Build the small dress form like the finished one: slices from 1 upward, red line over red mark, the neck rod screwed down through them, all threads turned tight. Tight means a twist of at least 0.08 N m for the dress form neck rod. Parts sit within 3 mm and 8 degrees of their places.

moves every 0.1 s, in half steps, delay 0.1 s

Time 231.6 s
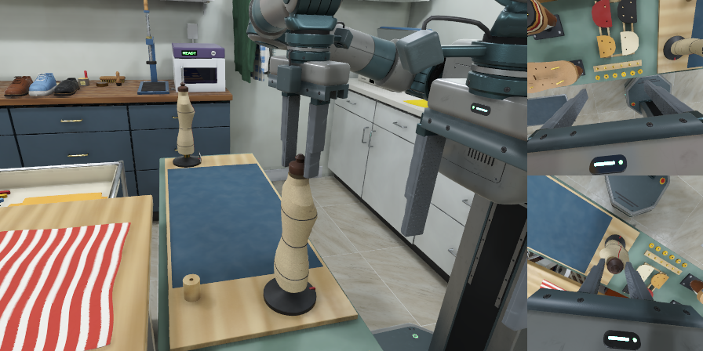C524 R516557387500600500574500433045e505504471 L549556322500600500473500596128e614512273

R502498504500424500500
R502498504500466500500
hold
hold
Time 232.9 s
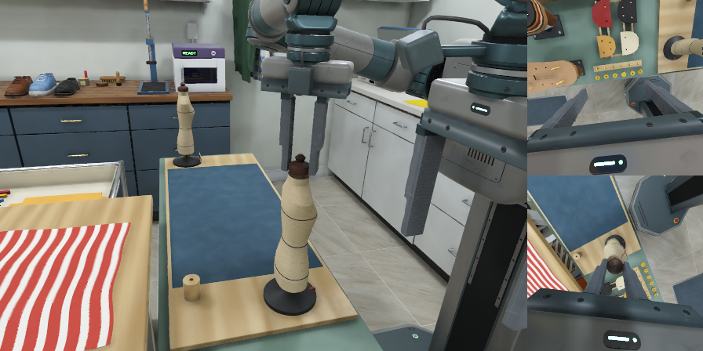C524 R516558387500600500588500452034e506499471 L549556322500600500473500596128e614512273

R502498504500642502500
R502498504500646500500e514460501
R502498504500646500500
R502498504500640500500e510476497
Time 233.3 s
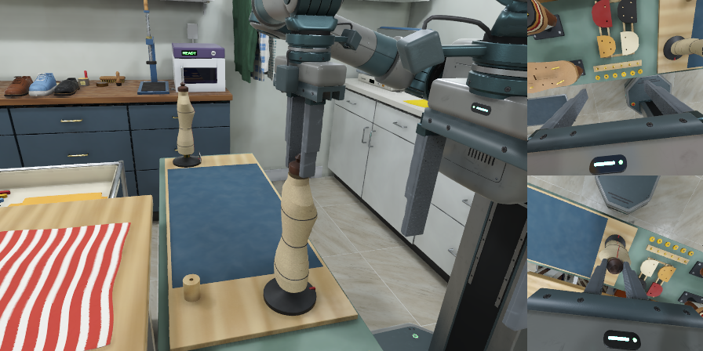C524 R516558387500600500523500403034e508493472 L549556322500600500473500596128e614512273

R502498504500634500500
R502498504500634500500
R502498504500640500500e514468495
R502498504502646500500
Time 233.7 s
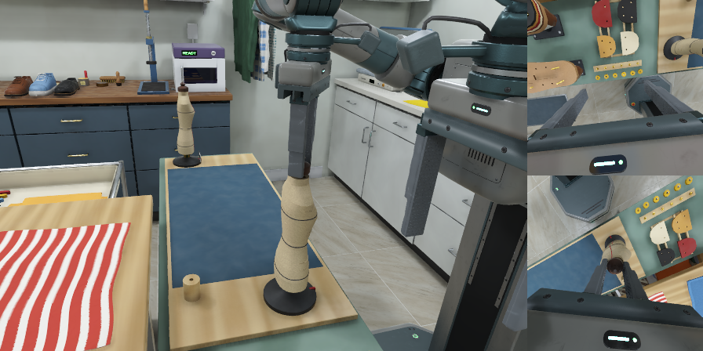C524 R516558387500600500455500411034e509490473 L549556322500600500473500596128e613512273

R502498504502650500500e521456493
R502498504502652500500
R502498504500652500500e525454494
R502498504500650500500
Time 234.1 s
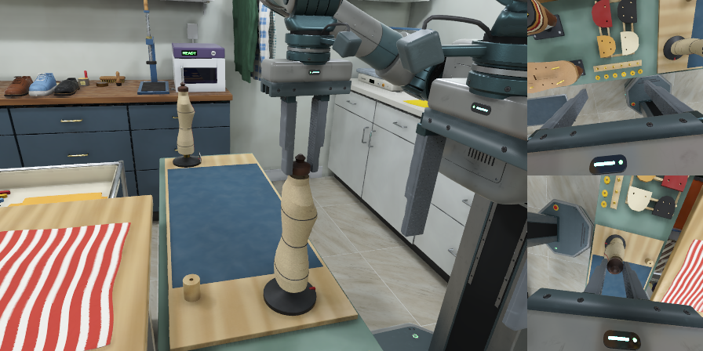C524 R516558387500600500403500477034e512483472 L549556322500600500473500596128e613512273

R502498504500650500500e531450490
R502498504500650500500
R502498504500652500500e537448485
R502498504500652500500
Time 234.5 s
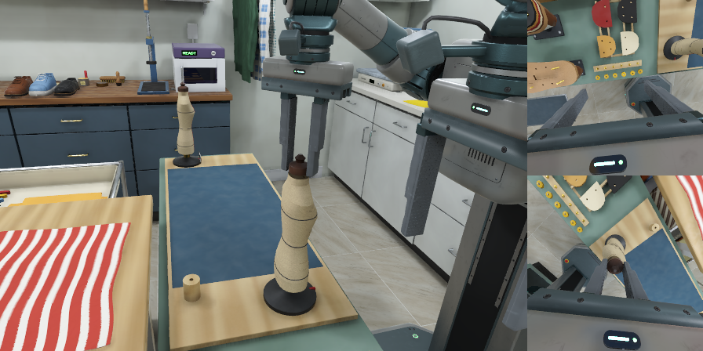C524 R516558387500600500428500570034e518472471 L549556322500600500473500596128e613512273

R502498504500650500500e544446479
R504498504500650500500
R504498504500650500500e552446472
R502498504500652500500
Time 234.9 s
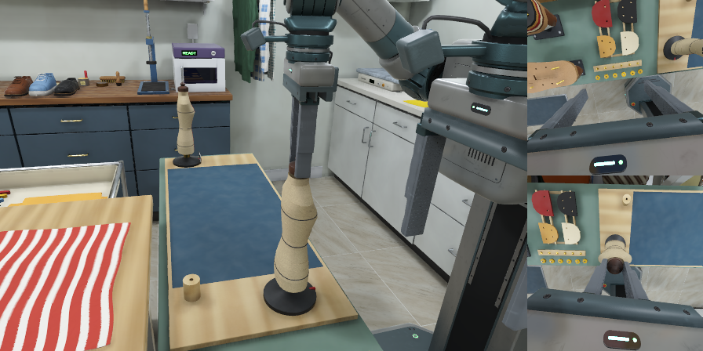C524 R516558387500600500509500600034e526463468 L549556322500600500473500596128e613512273

R502498502500648500500e559450464
R502498502500616500500
R502498504500576500500e524482480
R502498504500536500500
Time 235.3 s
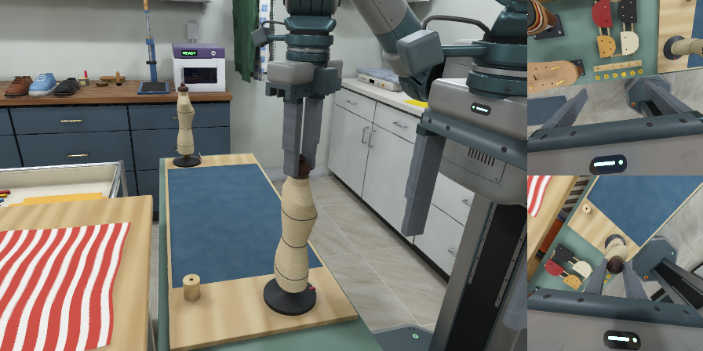C524 R516558387500600499578500563034e534455464 L549556322500600500473500596128e613512273

hold
hold
hold
R502498502500500500511
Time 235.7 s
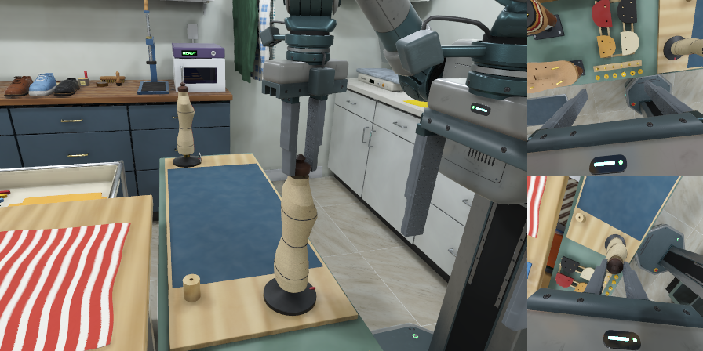C524 R516558387500600499584500555034e535455464 L549556322500600500473500596128e613512273

hold
R502498502500496500500e490510497
R504498502500462500500e461536515
R502498502500418500500
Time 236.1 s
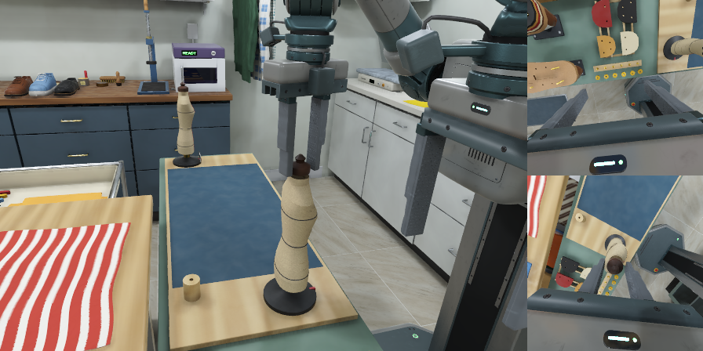C524 R516558387500600500583500556045e533456465 L549556322500600500473500596128e613512273

R500498504500380500500
R498498504500364500500
R502498504500360500500e449558516
R504498502500360500500
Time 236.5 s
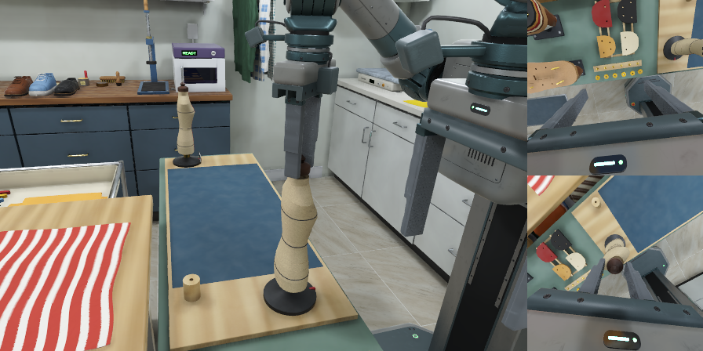C524 R516558388500600500530500595045e522467470 L548556322500600500473500596128e613512273

R504498502500360500500e461552509
R502500502500360500500
R500500502500360500500e468552506
R500498502500360500500
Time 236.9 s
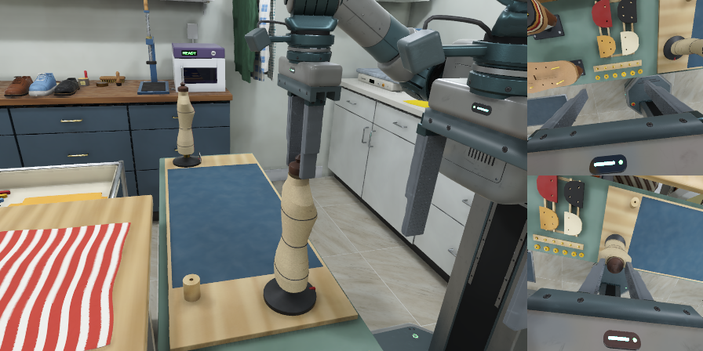C524 R516558387500600500450500587045e516476472 L549556322500600500473500596128e614512273

R502498502500360500500e472548502
R502498504500360500500
R502498504500358500500e476546500
R502500504500358500500
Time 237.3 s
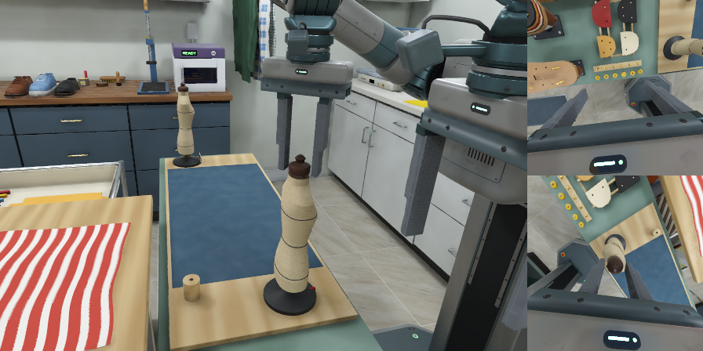C524 R516558388500600500402500522045e511484472 L549556322500600500473500596128e614512273

R502500502500360500500e482542497
R502500502500360500500
R502498502500364500500e486538495
R502498502500366500500e488532495
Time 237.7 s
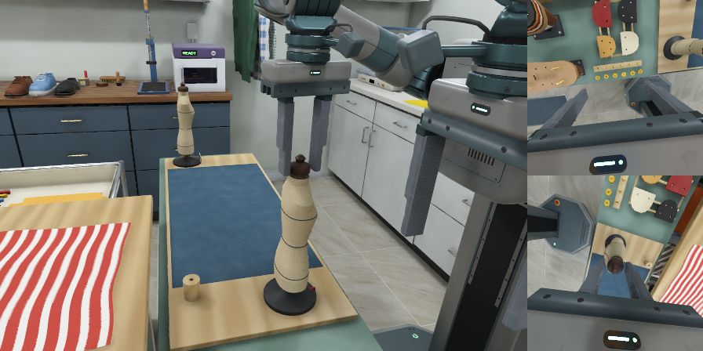C524 R516558388500600501413501451045e509489472 L549556322500600500473500596128e614512273

R502498502500368500500e492522497
R502498504500364500500
R502498502500362500500e490528497
R502498504500360500500
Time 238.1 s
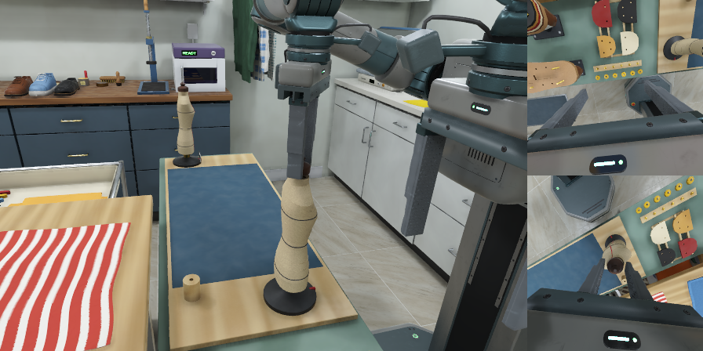C524 R516558388500600501484501401045e507495472 L549556322500600500473500596128e614512273

R500498502498360500500
R502500502500360500500e490536495
R502500502500360500500
R502498502500360500500e495526492
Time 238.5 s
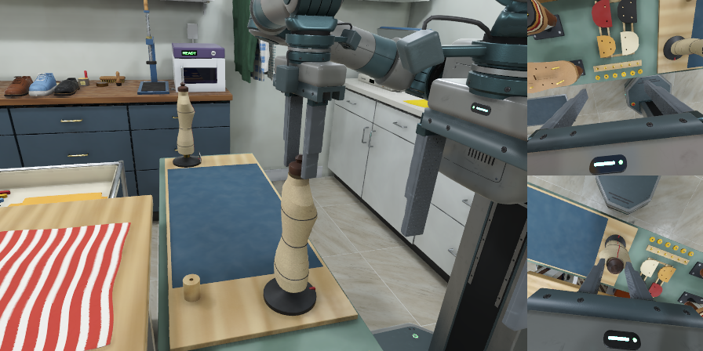C524 R516558388500600500562500421045e505501471 L549556322500600500473500596128e614512273

R502498502500388500500
R502498502500432500500
hold
hold
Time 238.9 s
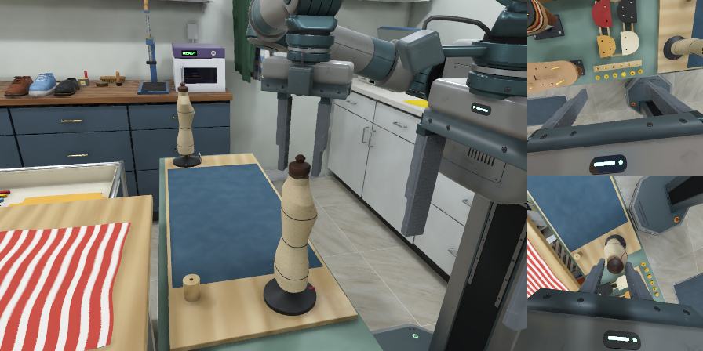C524 R516558387500600500595500470045e505503471 L549556322500600500473500596128e614512273

hold
R502496504498500500484
hold
R502498506500508500500
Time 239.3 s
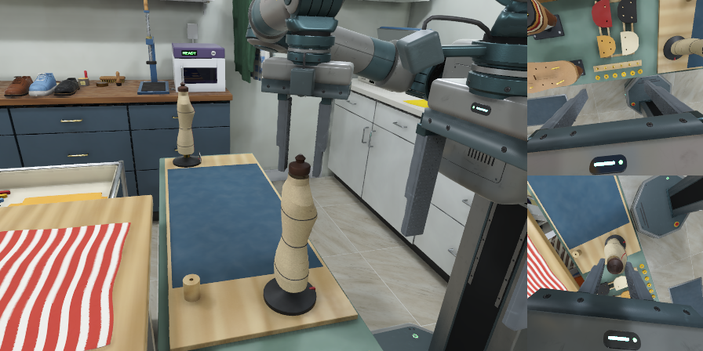C524 R516558387500600500596500471044e505503471 L549556322500600500473500596128e614512273

R502498506500548500500e506478502
R502498506500592500500
R502498506500628500500e512458505
R502498504500640500500
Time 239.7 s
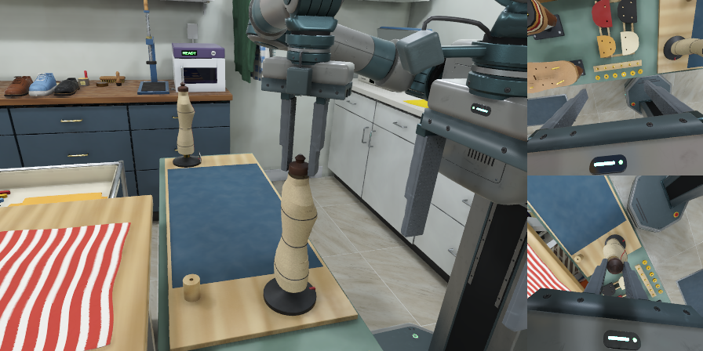C524 R516558388500600500582500443034e506499472 L549556322500600500473500596128e614512273

R502498504500646500500
R502498504500650500500e512464499
R502498504500652500500
R502498504500652500500e516458497
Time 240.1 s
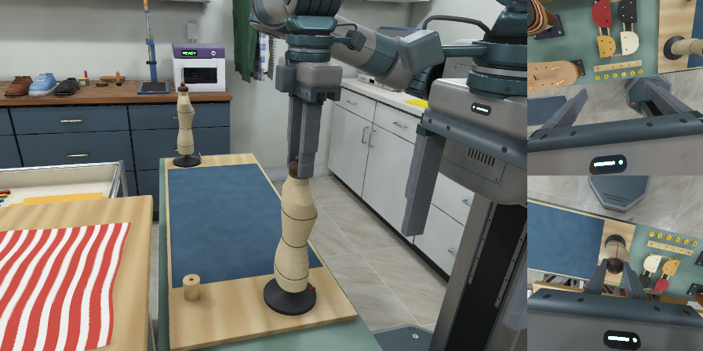C524 R516558388500600500510500401034e508493473 L549556322500600500473500596128e613512273

R502498504500650500500
R502498504502650500500e520456495
R502498504502650500500
R502498504502652500500e525454494
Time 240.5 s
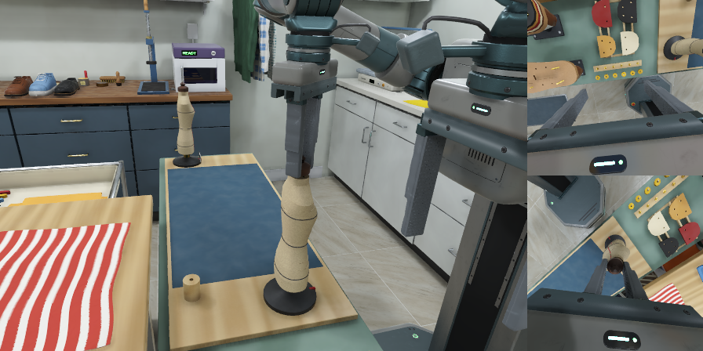C524 R516558387500600500429500429034e511485473 L549556322500600500473500596128e613512273

R502498506500652500500
R502498506500650500500e527452494
R502498506500650500500
R502498504500650500500e533448486
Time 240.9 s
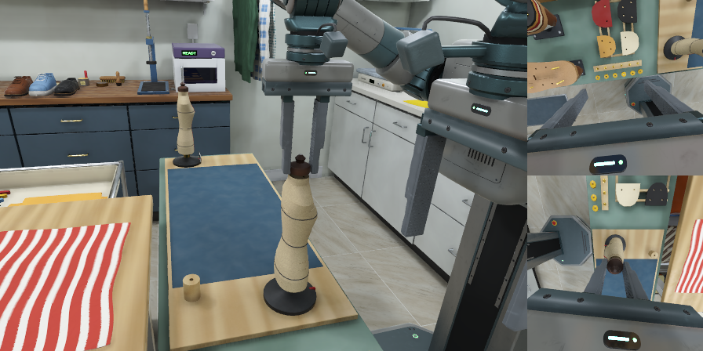C524 R516558388500600500400500500034e514480473 L549556322500600500473500596128e613512273

R502498504500652500500
R502498504502652500500e541446481
R502498504500652500500
R502498504500650500500e548446475
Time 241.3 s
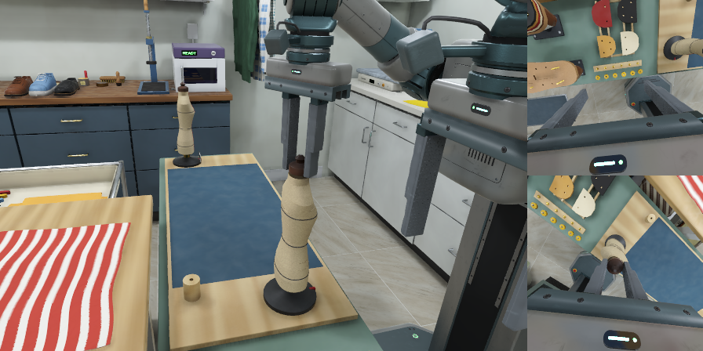C524 R516558387500600500446500584034e521468470 L549556322500600500473500596128e613512273

R504498504500650500500
R504498504500650500500e554446468
R502498504500650500500
R502498504500648500500e561450460
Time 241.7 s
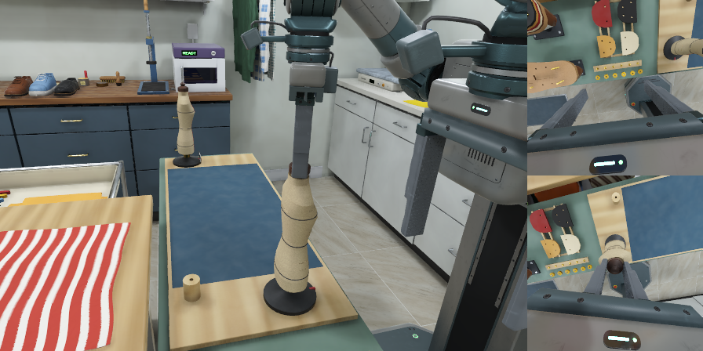C524 R516558387500600499520501598034e528461468 L549556322500600500473500596128e613512273

R502498504500618500500
R502498506500576500500e525482480
R502498506500536500500
R502498504500514500500
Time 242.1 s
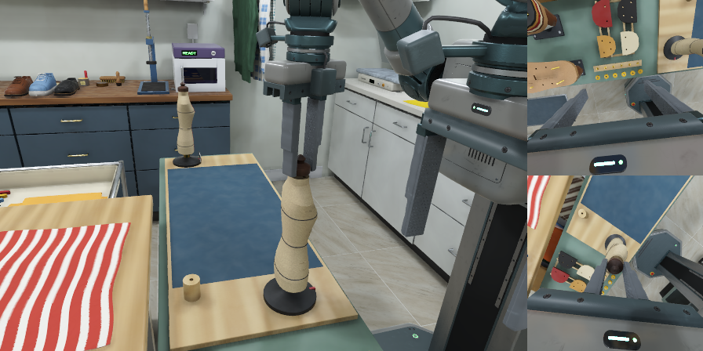C524 R516558388500600499582500558034e536454463 L549556321500600500473500596128e613512273

hold
hold
hold
R502498504500500500511
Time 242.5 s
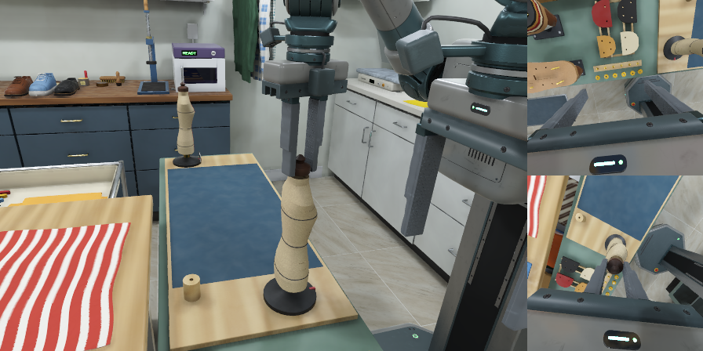C524 R516558387500600499584500554034e537454463 L549556322500600500473500596128e613512273

hold
hold
hold
R504498502500482500500e475522508
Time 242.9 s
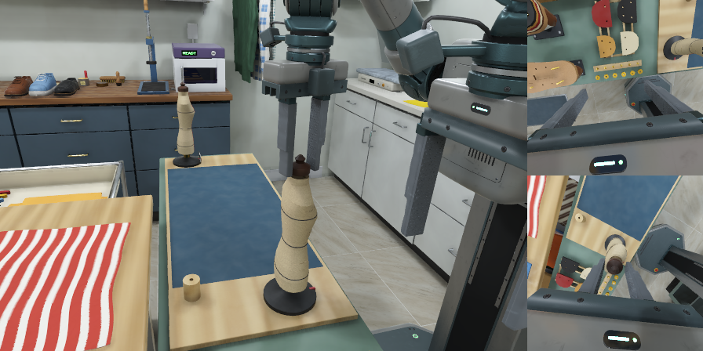C524 R516558388500600499584500554045e537454463 L549556322500600500473500596128e613512273

R504498502500438500500e432558531
R502498504500396500500
R498500504500370500500
R498500504500362500500
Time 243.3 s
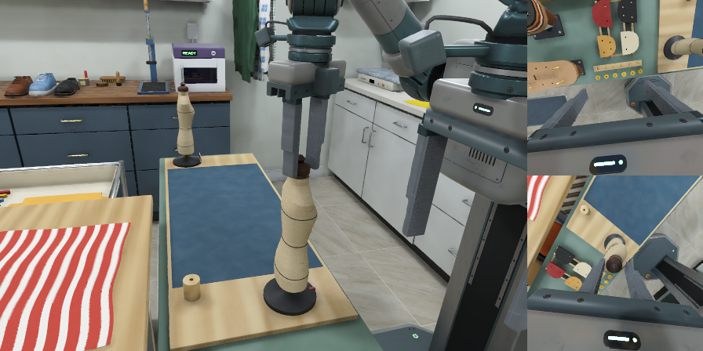C524 R516558388500600500565500576045e529460467 L549556321500600500473500596128e613512273

R502498502500360500500
R504498502500360500500e457558511
R502498502500360500500
R502498502500360500500e468550504
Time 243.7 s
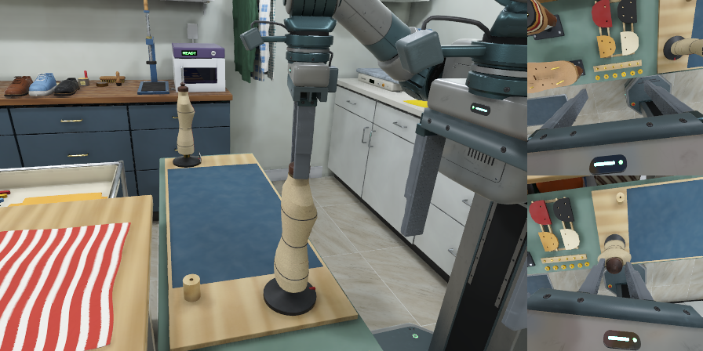C524 R516558388501600500489500599045e519471471 L549556322500600500473500596128e614512273

R502498504500360500500
R502498504500360500500e472548502
R502500504500360500500
R502498502500360500500e478546498
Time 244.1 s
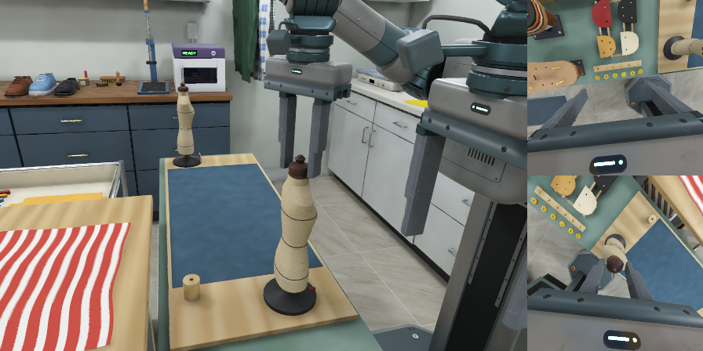C524 R516558388501600500414500550045e513481473 L549556322500600500473500596128e614512273

R502500502500360500500
R502498502500360500500e480544497
R502498502500358500500
R500498502500360500500e484540497
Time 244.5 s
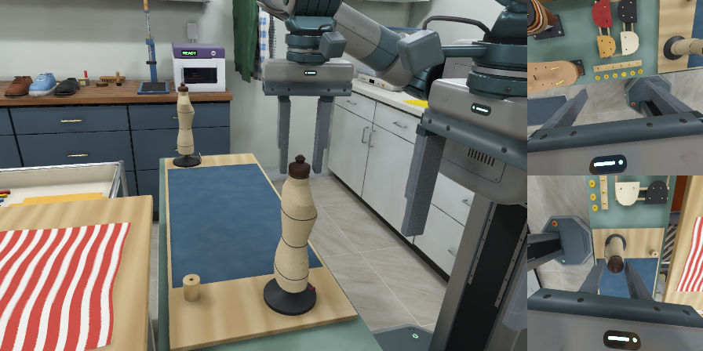C524 R516558388501600501402501480045e510487473 L549556322500600500473500596128e614512273

R502500502500364500500
R502498502500368500500e492522497
R502498504500366500500
R502498502498364500500e492522497
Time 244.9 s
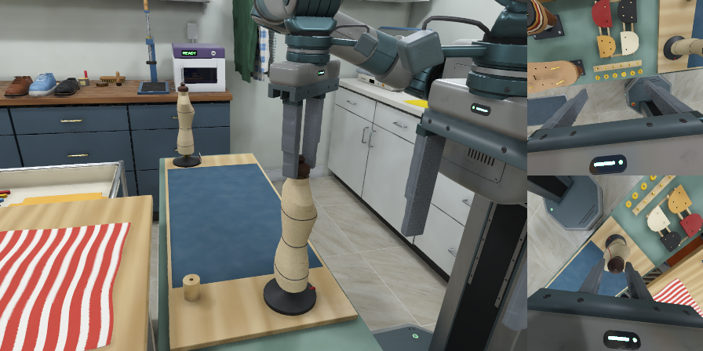C524 R516558388500600501447501415045e508493472 L549556322500600500473500596128e614512273

R502500504500360500500
R502498502498360500500
R502498502500360500500e490534493
R502498502500360500500
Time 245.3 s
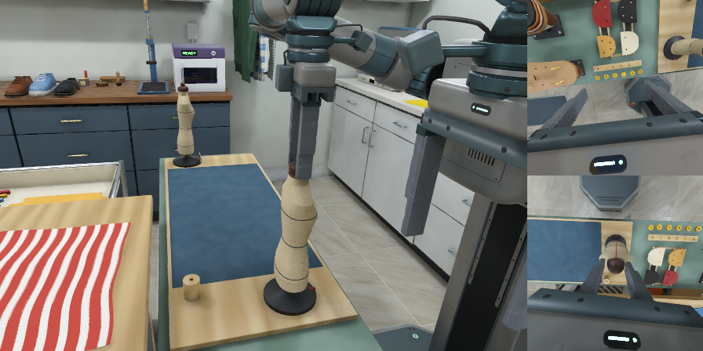C524 R516558388500600500535500406045e506499472 L549556322500600500473500596128e614512273

R502498502500360500500
R502500502500370500500e492532495
R502500502500410500500
R502500504500454500500
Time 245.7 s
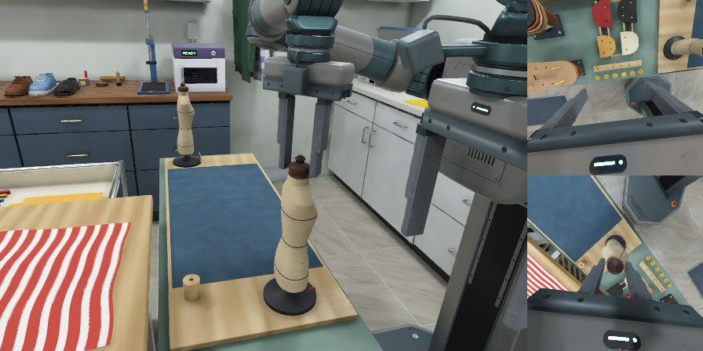C524 R516558388500600500591500460045e504504471 L549556322500600500473500596128e614512273

hold
hold
hold
R502498502500500500479
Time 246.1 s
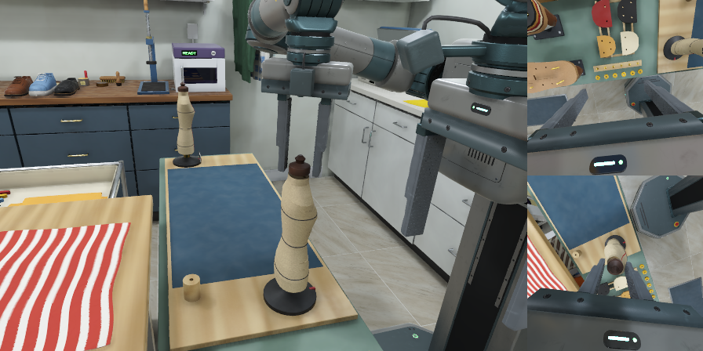C524 R516558388500600500596500471045e504504471 L549556322500600500473500596128e614512273

hold
hold
hold
R502498502498510500500e504486502
R502498502500552500500e512458507
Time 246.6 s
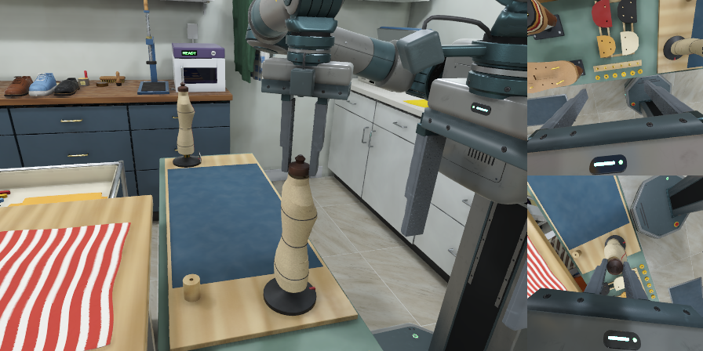C524 R516558388500600500596500471034e504504471 L549556322500600500473500596128e614512273

R502498502500598500500
R502498502500632500500e514452505
R500498504500642500500
R500498504500640502500
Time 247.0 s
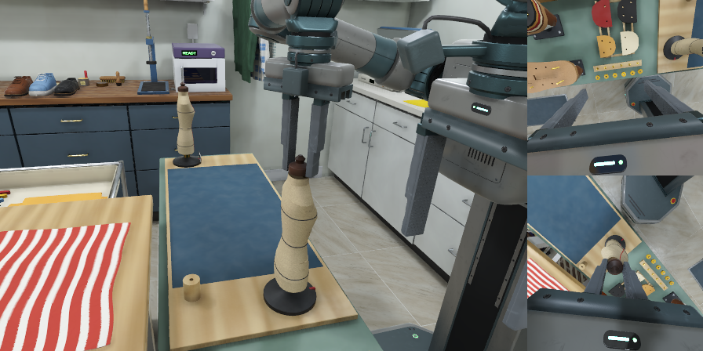C524 R516558388500600500574500432034e506497472 L549556322500600500473500596128e614512273

R500498504500634502500
R500498504500634502500
R500498504500640502500
R500498504500646500500e514466497
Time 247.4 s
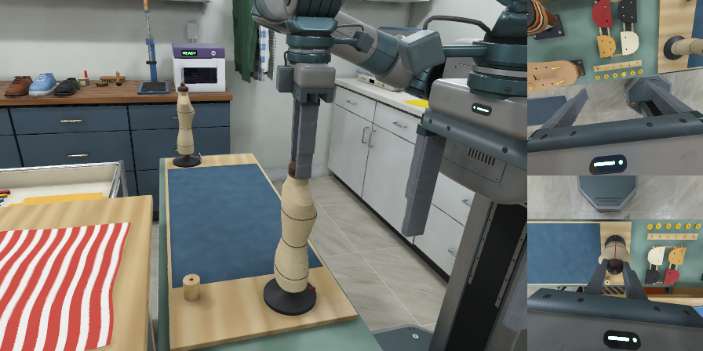C524 R516558388500600500502500400034e508492473 L549556322500600500473500596128e614512273

R500498506502650500500
R500498506502630500500
R502498506502598500500e514472495
R502498506502570500500
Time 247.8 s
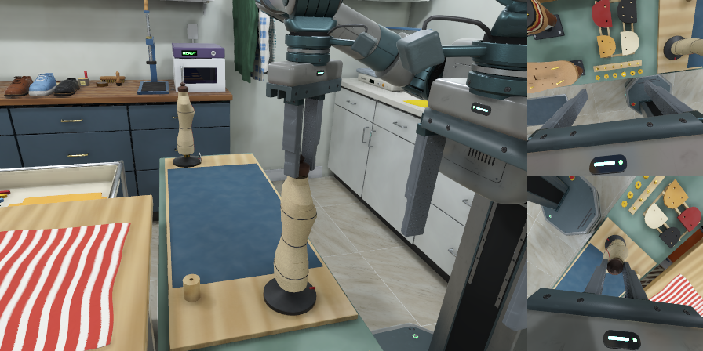C524 R516558387500600500426500433034e510486473 L549556322500600500473500596128e613512273

R502498506502554500500
R502498506502550500500
R502498504502550500500
R502498504502560500500e511482493
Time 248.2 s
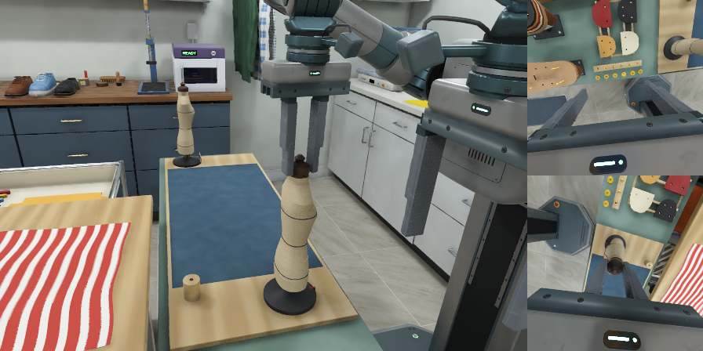C524 R516558388500600500405500469034e512482473 L549556322500600500473500596128e613512273

R502498504502574500500
R502498506502568500500
R502498506502544500500
hold
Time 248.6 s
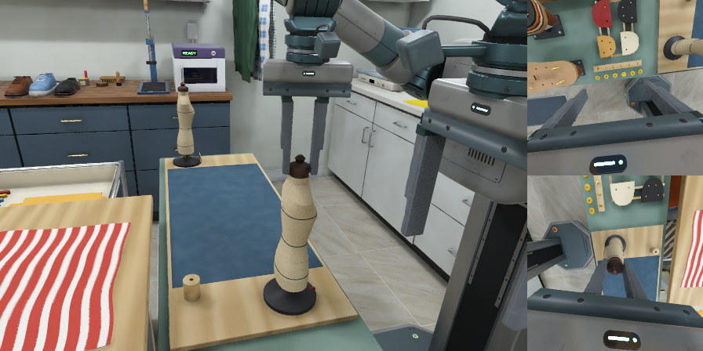C524 R516558387500600500400500504034e514479472 L549556322500600500473500596128e613512273

hold
hold
R504498506500504500500
R504500506500530500500e508490495
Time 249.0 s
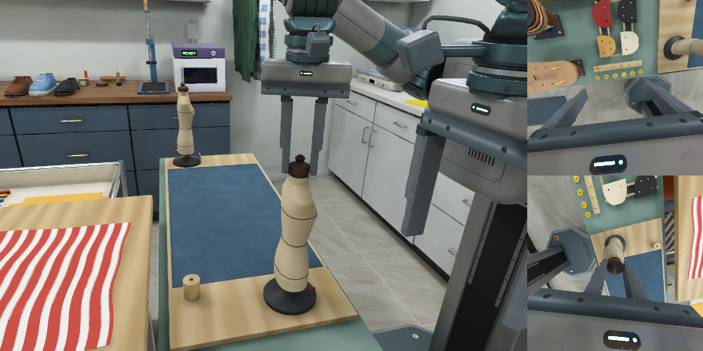C524 R516558387500600500401500512034e514478472 L549556322500600500473500596128e613512273

R504502506500556500500
R504502504502572500500
R502502504502572500500
R502502504502562500500e513482489
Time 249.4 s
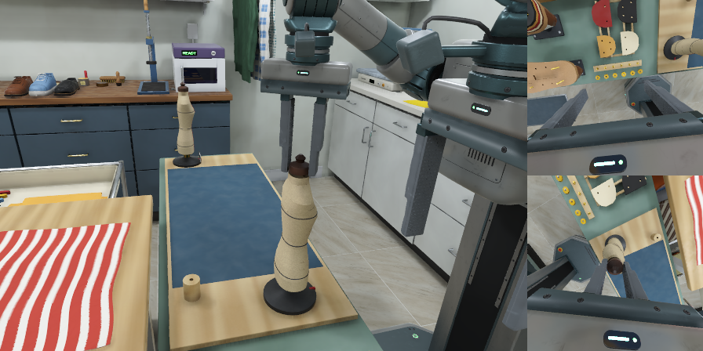C524 R516558388500600500407500537034e516476472 L549556322500600500473500596128e613512273

R502502506500550500500
R504502506500536500500
R504502506500524500500
R504502504500514500500
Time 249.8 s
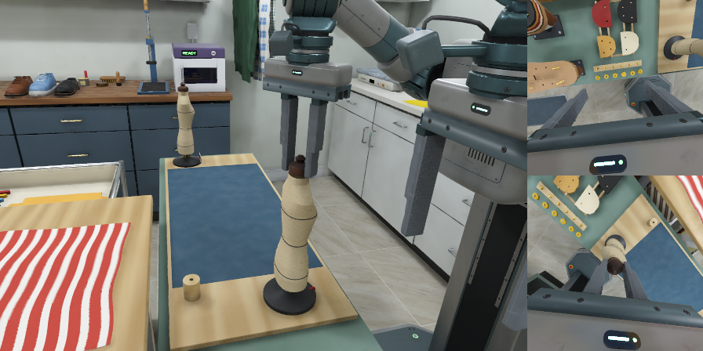C524 R516558388500600500425500566034e518472472 L549556322500600500473500596128e613512273

hold
hold
hold
R502498502500500500500
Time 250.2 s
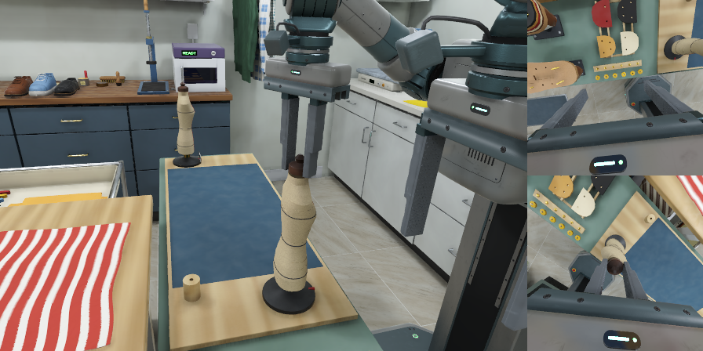C524 R516558388500600500428500569034e519472471 L549556322500600500473500596128e613512273

hold
hold
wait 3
R502498502
hold
